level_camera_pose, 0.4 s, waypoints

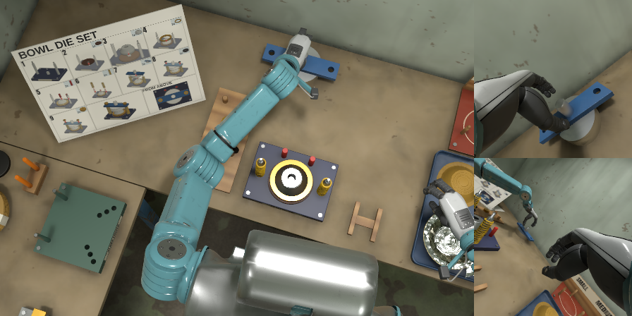R 435 1296 275, -17 86 48, -25 -51 83, 19, tips 15 30 125, 23 64 125, 6 64 125. L 154 1385 679, 13 96 25, -29 27 -92, 65, tips 15 -7 124, 21 -87 125, 4 -88 125. Base. Camera 1489, -1 96 28, 100 1 0
R609824319483586548475449583019t500500500i500500500m500500500 L538846420513596525471527408065t500500500i500500500m500500500 B500500500

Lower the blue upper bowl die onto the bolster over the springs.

Rm500499500 L540860423500600500469500405066
